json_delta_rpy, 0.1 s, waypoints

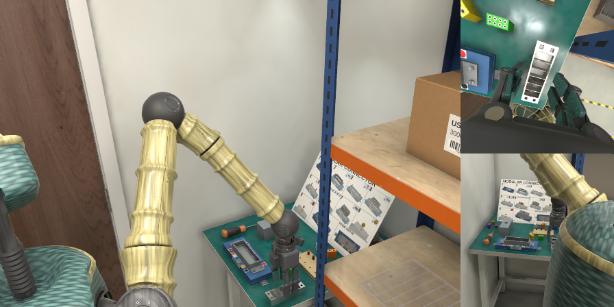R 396 -600 56, 0 0 -100, -94 -34 0, 56. Camera -611 -378 1009, 90 -6 -43, -10 -99 -6

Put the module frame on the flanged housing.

{"arm": {"position": {"x": 0.1, "y": -0.3, "z": -5.9}, "rotation": {"roll": -0.1, "pitch": 0.0, "yaw": 0.3}, "grip": 0.49}}
